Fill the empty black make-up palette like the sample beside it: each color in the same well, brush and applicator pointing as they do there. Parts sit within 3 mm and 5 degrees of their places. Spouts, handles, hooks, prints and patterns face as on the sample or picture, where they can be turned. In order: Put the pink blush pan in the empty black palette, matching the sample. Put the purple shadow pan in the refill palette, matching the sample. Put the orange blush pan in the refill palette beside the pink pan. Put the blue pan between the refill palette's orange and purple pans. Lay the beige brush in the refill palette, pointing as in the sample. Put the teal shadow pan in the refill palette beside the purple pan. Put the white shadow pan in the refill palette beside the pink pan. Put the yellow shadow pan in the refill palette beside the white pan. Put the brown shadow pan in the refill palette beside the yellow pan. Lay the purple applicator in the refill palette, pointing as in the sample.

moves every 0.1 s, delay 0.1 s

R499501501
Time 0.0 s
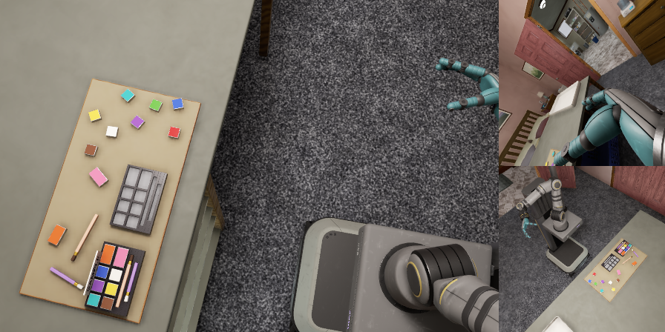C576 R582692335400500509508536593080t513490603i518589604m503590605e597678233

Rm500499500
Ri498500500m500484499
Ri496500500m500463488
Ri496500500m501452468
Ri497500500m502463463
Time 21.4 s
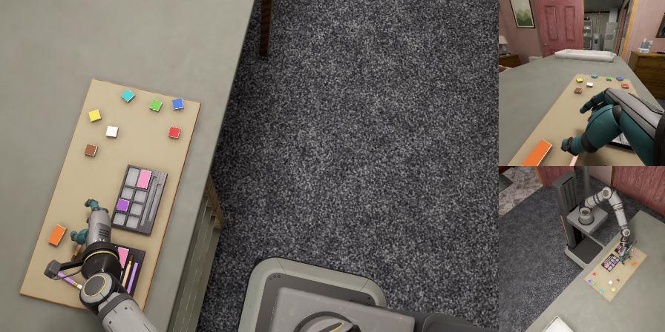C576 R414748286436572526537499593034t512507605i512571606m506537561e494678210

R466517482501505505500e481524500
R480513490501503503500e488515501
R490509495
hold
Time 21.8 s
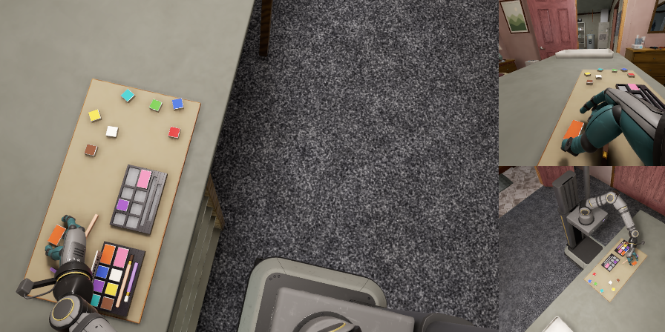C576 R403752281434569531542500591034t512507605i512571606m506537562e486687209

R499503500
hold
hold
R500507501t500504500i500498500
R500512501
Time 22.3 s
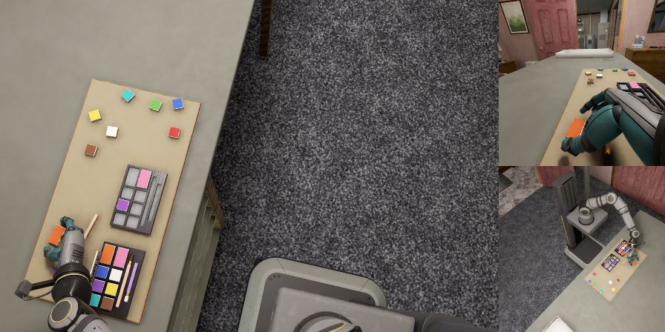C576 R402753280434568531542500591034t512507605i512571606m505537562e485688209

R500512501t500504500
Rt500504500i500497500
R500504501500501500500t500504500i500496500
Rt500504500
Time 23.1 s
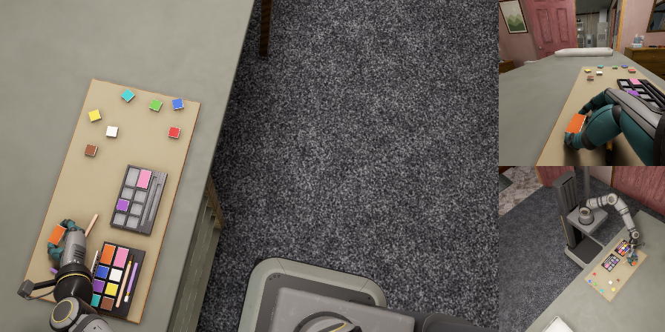C576 R402756280434568532543500590022t513515605i512564606m506537562e484690209

R501498501t500505499i501494499m500500499
R502494502t500506499m500500497
R507487507500498500500i501495499
R515482514499497499500m500500497
R528481525499495497500t501505499m500500498
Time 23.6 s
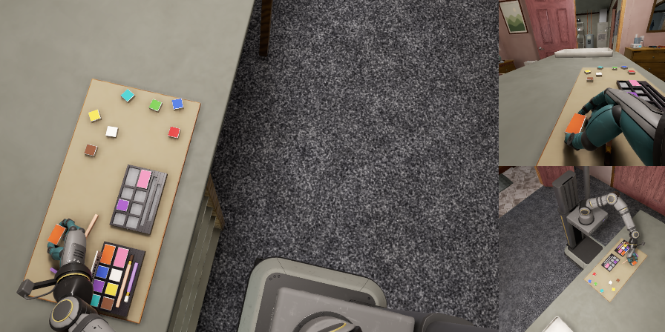C576 R403754281434568531543500590022t512515604i513562606m506537560e485688209

R541483535498494496500
R550488543498492495500
R555493547498492495500e524473516
R557499549498491494500e520479517
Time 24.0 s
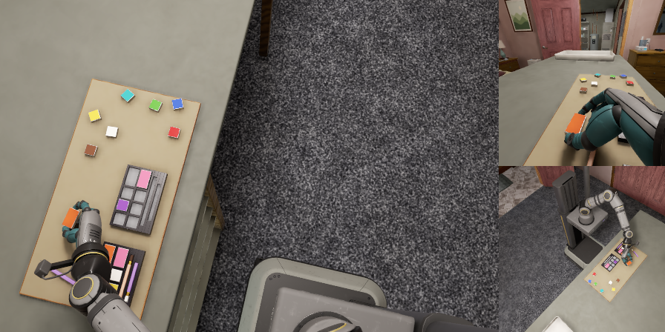C576 R413748290435571526537500593022t513515604i513563605m506537558e491680213

R557504548498491494500e515485518
R552508543498492495500e508491516
R544512536498493495500t500506499i500494499m500500499
R530512525t500505500i500495500
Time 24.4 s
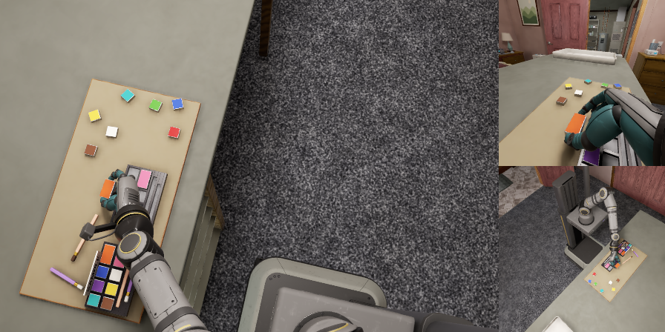C576 R431748304437575518528500596022t513515604i513562605m506537558e496675218

R518511516
hold
hold
hold
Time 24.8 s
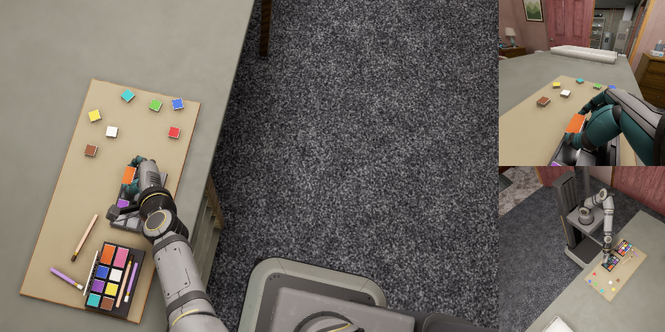C576 R439752311439577515524500597022t513515605i512563606m506537557e494676220

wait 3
R500502500
hold
R500503500
hold
hold
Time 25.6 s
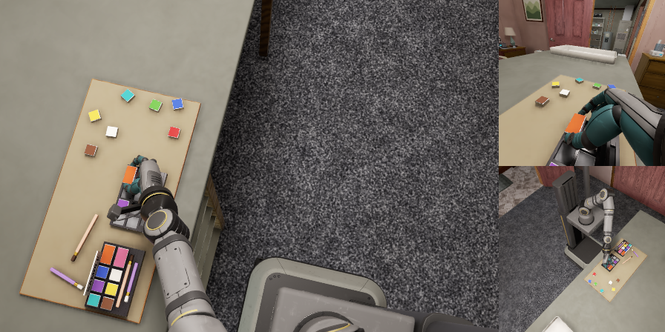C576 R439752311439577515524500597022t513515605i512563606m506537557e494676220

hold
R500503500500499500500
R500504500
R500506501
R500506501
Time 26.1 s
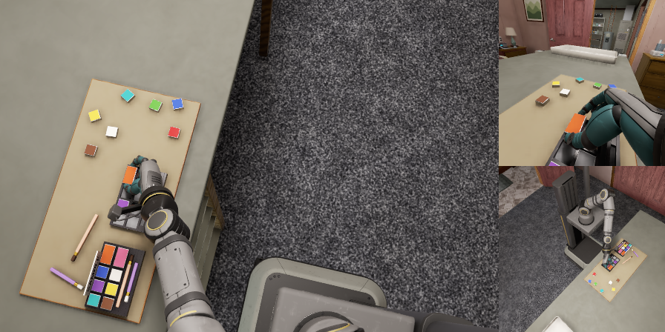C576 R439752311438577515523500597022t513515605i512563606m506537557e493677219

R500506501
hold
hold
R500501500
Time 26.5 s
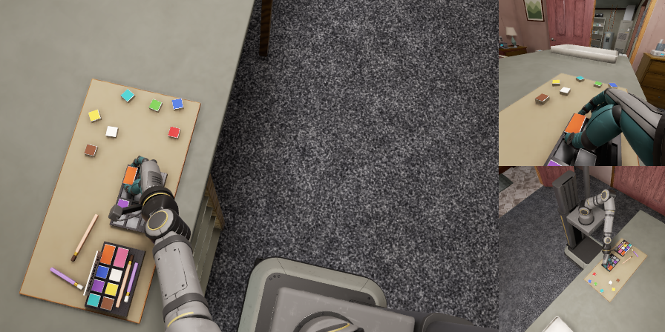C576 R439754311438577515523500597022t513515605i512563606m506537557e492678218

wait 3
R500502501500500499500t500502500i500498500
Rt500501500i500499500
R500501500t500499500i500501500
R500500500t500498500i500502500
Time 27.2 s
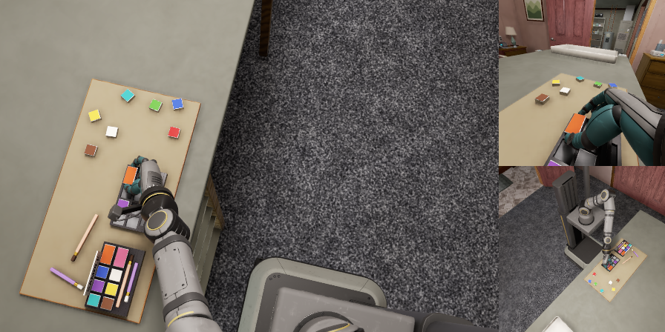C576 R439754311439578515523500597022t513515605i512563606m506537557e492678219

R500497500t500497500i500503500
R501493502t500497500i500503500
R505487509500497500500t500496500i500505500m500500502
R510484518500494501500m500500504e517485519
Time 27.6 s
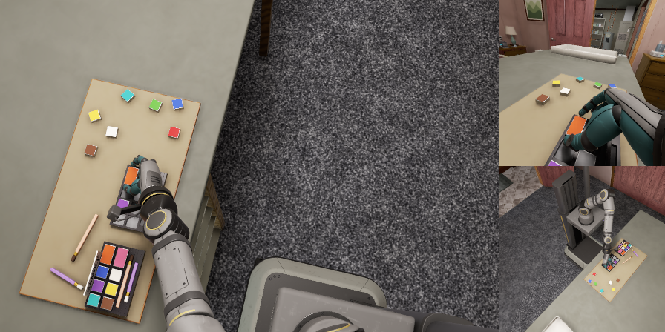C576 R439753311439578515523500597026t513512605i512566606m506537557e494676220

R519485533500490503500i500502500m500500504e510492525
R526488547501486505500m500500503e501501532
R532494559501483506500m500500502
R535499564501481507500
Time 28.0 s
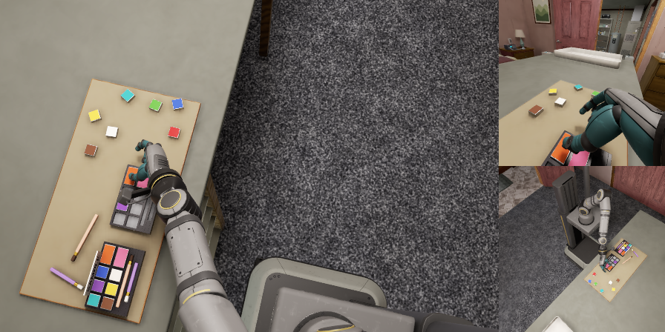C576 R443747319436577509514500599031t513510605i512569606m506537561e496674227

R537505566500480507500
R537510565500480507500t500501500
R534515559499482506500
R529518549499485505500
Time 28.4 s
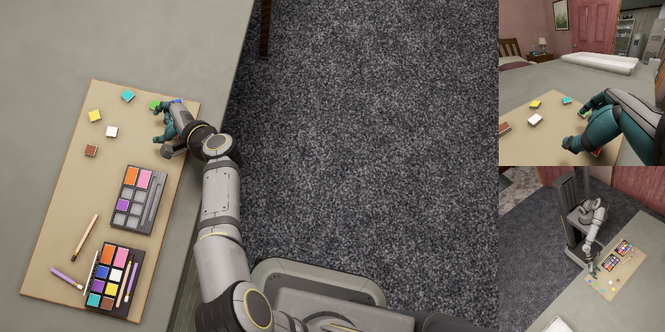C576 R453747339431572496493500600031t513509605i512569606m506537562e494681245

R521517533499490504500
R513513520500494502500
R506508509
hold
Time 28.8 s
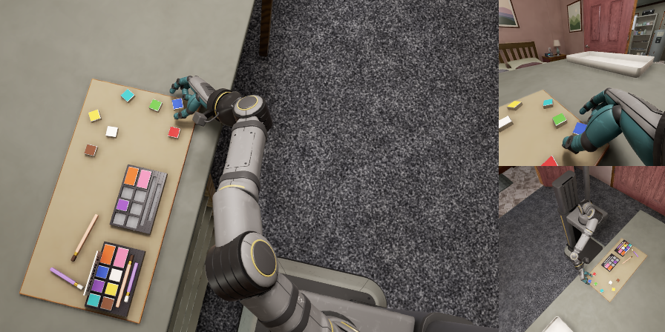C576 R461752351429569485480500598030t513510605i512569606m506537562e497691262

hold
hold
hold
R500508500t500505500i500497500
R500513500
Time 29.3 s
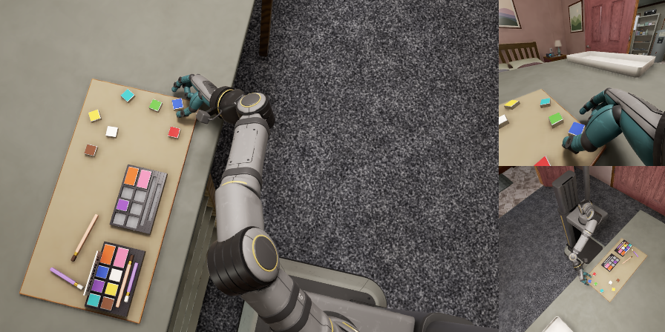C576 R462753352429569485479500598030t513510605i512569606m506537562e497692263

R500513500
Rt500504500i501494500
R500504500t500504500i501493500
Rt500504500i500492500
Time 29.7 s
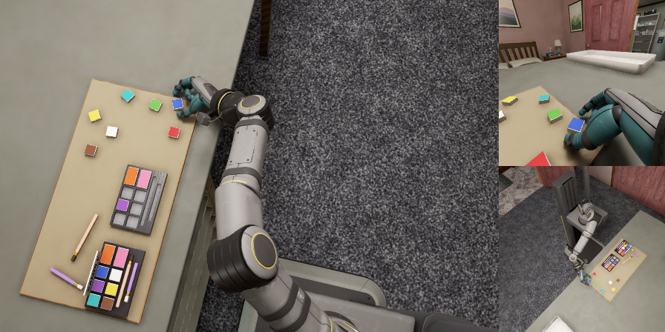C576 R462756352429569485479500598024t513515605i512566606m506537562e497693264

Rt500505499i500492499
Rt500505500i500492500
Rt500505500i500493500
Ri500494500
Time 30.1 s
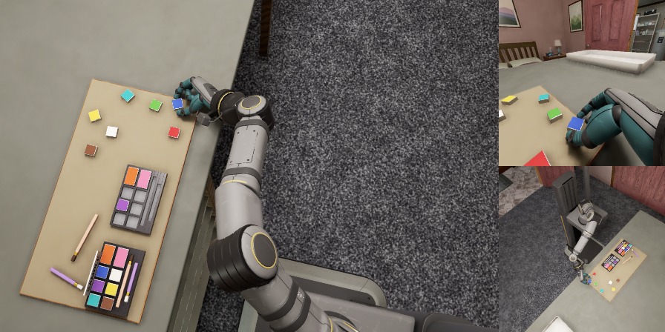C576 R462756352429569485479500598012t513521605i513555606m506537562e497693264

Rt500501500i500496499
Rt500505498i501493497m500500499
R500498500t500507498m500500497
R499494499t500509498i501493498
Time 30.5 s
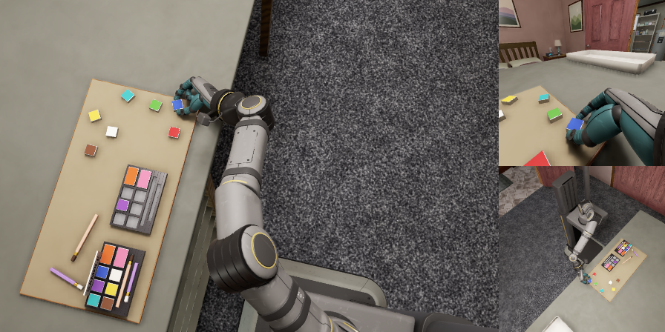C576 R462756352429569485479500598011t513521605i513552605m506537562e497693264

R497488496500497500500m500500497
R494484491500493500500m500500497
R489483482500487499500i501492498e500492493
R485485474501482498500e499493493
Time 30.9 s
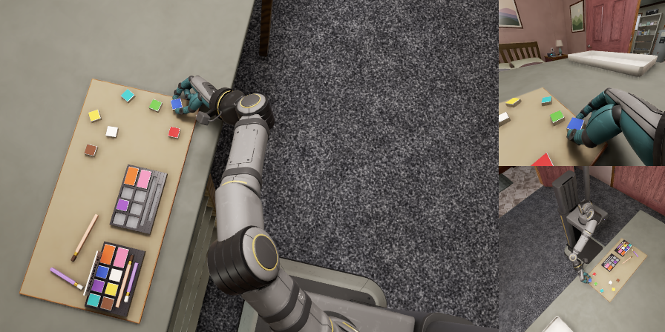C576 R461753351429569483477500597010t513522604i513553605m506537558e497691263

R481488468501478498500m500500498e498494493
R480491465501476497500
R479494464501475497500
R479495463501474497500
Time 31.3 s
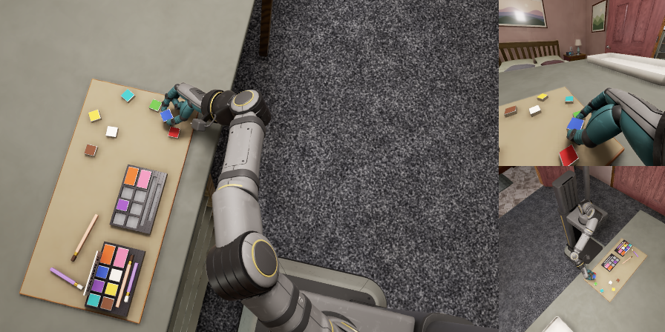C576 R456748342436570470457500590010t513522604i513552606m506537556e497690261

R478497462501474498500
R478498462502474498500
R478500462502474498500
R478501462502474498500e493504495
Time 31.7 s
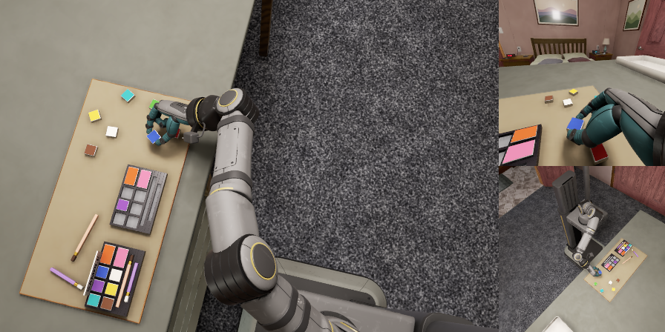C576 R450747330449573455434500575010t513522604i513552606m506537555e496689260

R478503462502474498500
R477504462502474498500
R478506462502474499500
R478508462502475499500
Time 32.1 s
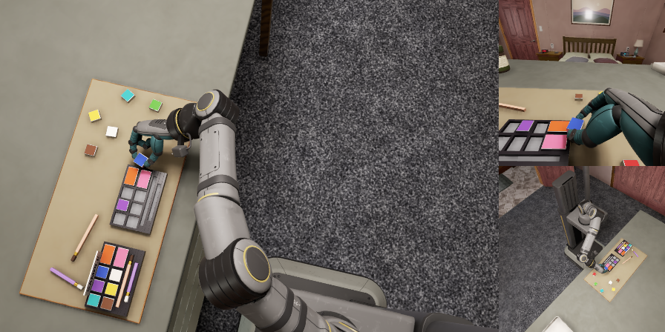C576 R443747318465575444415500553010t513522604i513552606m506537555e494690258

R480509466502477499500
R483511471502481499500
R488511480502487500500
R493509488501492500500
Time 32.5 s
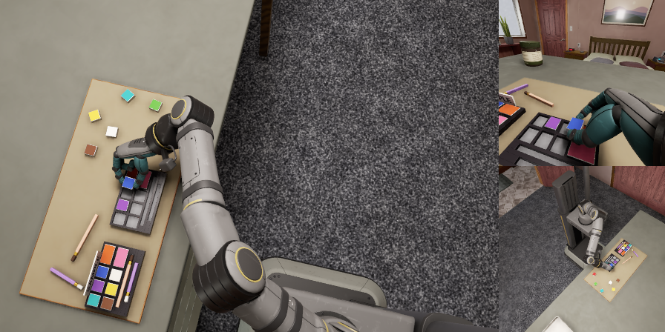C576 R438750306481577439405500530010t513522604i513552606m506537555e491693257

hold
R499504498
hold
hold
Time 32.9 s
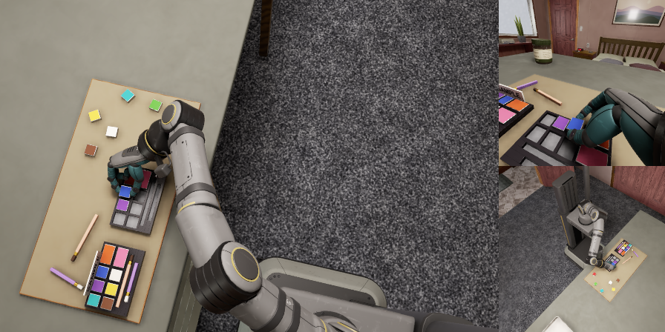C576 R436752303485577438403500523010t513522604i513552606m506537555e490694257

hold
R500502500500501500500
R500504500
R500505500500502500500
R500506500
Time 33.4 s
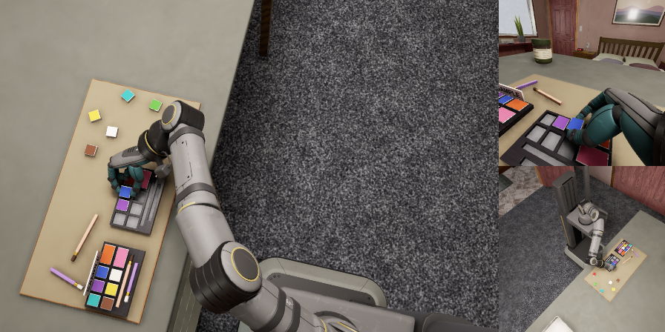C576 R436752303485577438403500524010t513522604i513552606m506537555e490694257

R500505500
R500504500
R500503500500500499500t502508498i501493498
R500502500
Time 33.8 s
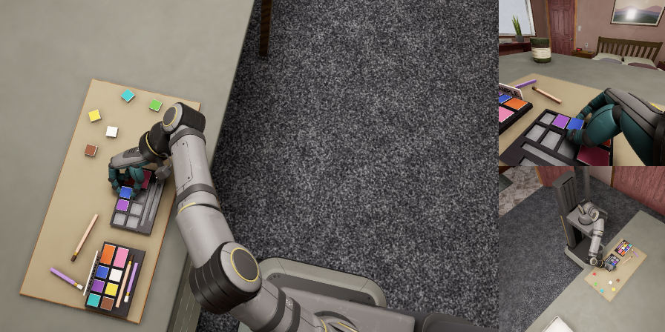C576 R436753303484577439403500525010t513522604i513552605m506537555e490694257

hold
hold
R500502500501500500500t500506499i501495499
R500501500t500502500i500498500
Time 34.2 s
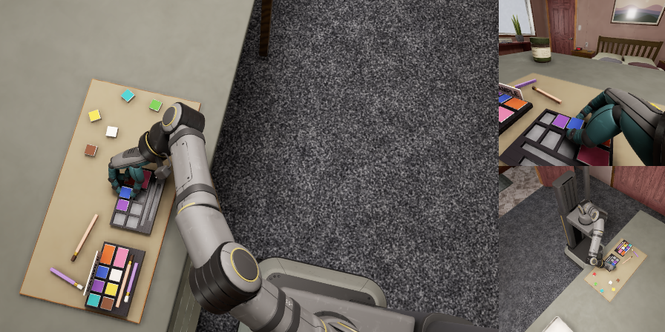C576 R436753303485577439403501525010t514522604i513552605m506537555e490694257

Rt500499500i500501500
R500500500t500499500
R500497500t500498500i500502500
R499493499t500498500i500502500e499497495
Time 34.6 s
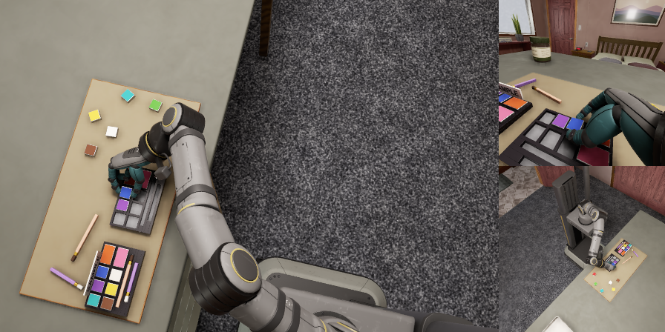C576 R436753303484578439403500525013t513520605i513554606m506537555e490694257

R496489496500502500500t500495500i500507500m500500501
R491486490500504500500t500497500m500500502
R482488480499508500500t500499500
R474491470499511501500m500500505
